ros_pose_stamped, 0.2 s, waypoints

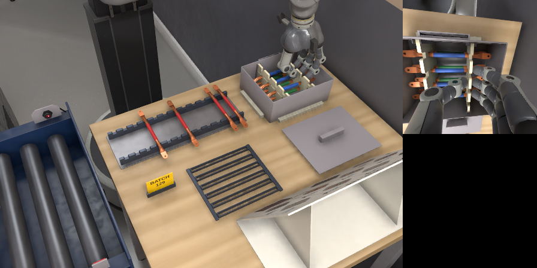R 518 348 919, 1 14 -99, 2 99 14, 7, tips 0 -16 175, 30 15 178, 0 15 178, -30 15 178. Base. Camera 1222 -352 1714, -58 30 -75, 47 88 -1
pose: {position: {x: 0.5184, y: 0.3482, z: 0.9192}, orientation: {x: 0.011, y: 0.998, z: 0.068, w: 0.003}}
gripper: {position: 0.0074}
thumb: {thumb_x: 0.0000, thumb_y: -0.0161, thumb_z: 0.1749}
index: {index_x: 0.0303, index_y: 0.0145, index_z: 0.1776}
middle: {middle_x: 0.0000, middle_y: 0.0146, middle_z: 0.1778}
ring: {ring_x: -0.0303, ring_y: 0.0147, ring_z: 0.1777}
base: {forward: 0.0000, left: 0.0000, turn_left: 0.000}

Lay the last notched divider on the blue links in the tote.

pose: {position: {x: 0.5185, y: 0.3481, z: 0.9196}, orientation: {x: 0.011, y: 0.998, z: 0.068, w: 0.003}}
gripper: {position: 0.0118}
thumb: {thumb_x: 0.0000, thumb_y: -0.0185, thumb_z: 0.1754}
index: {index_x: 0.0303, index_y: 0.0169, index_z: 0.1777}
middle: {middle_x: 0.0000, middle_y: 0.0169, middle_z: 0.1778}
ring: {ring_x: -0.0303, ring_y: 0.0164, ring_z: 0.1777}
base: {forward: 0.0002, left: 0.0000, turn_left: 0.000}
